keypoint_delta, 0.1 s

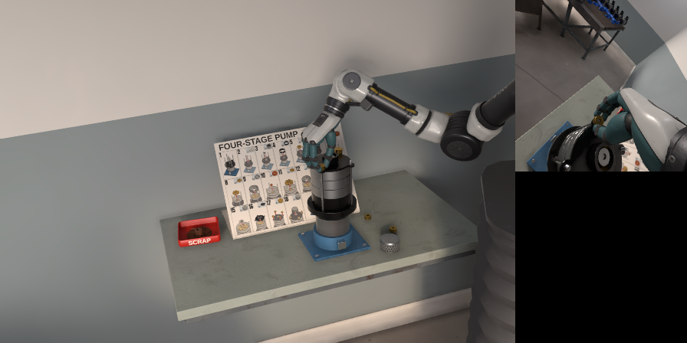R 116 602 1288, 1 100 0, -88 1 -48, 11, tips 14 34 123, 24 60 125, 6 59 124, -10 40 62, -21 39 56. Base. Camera 880, -4 43 90, 100 9 0

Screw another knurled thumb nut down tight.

R499499499493500486507500515t505529486i497485493m500488494r500500497l500500498 B500500500
